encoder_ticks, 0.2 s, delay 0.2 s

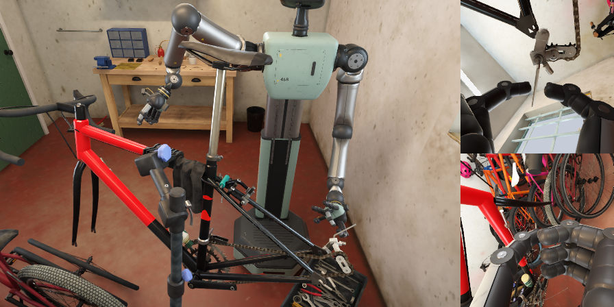R joints 130 32 99 133 71 -39 -64, 273 -681 1191, 53 -57 -63, -73 8 -68, 0, tips 0 0 145, 23 11 108, 0 11 108, -23 11 108. L joints 3 6 -20 67 5 37 -37, 643 108 973, 92 -29 25, 38 63 -68, 14, tips 0 17 129, 23 -103 129, 0 -15 131, -23 -101 131. Torso joints 909. Camera 1336 -249 1744, -83 -3 -55, -4 100 1
3531,2408,3173,3556,2860,1600,1323,0,0,0,145,23,11,108,0,11,108,-23,11,108,2082,2116,1818,2805,2109,2467,1630,14,0,17,129,23,-103,129,0,-15,131,-23,-101,131,909

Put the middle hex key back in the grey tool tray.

3531,2408,3173,3556,2860,1600,1323,0,0,0,145,23,10,108,0,11,108,-23,10,108,2085,2116,1818,2804,2108,2464,1631,14,0,18,128,23,-103,129,0,-15,131,-23,-103,129,909
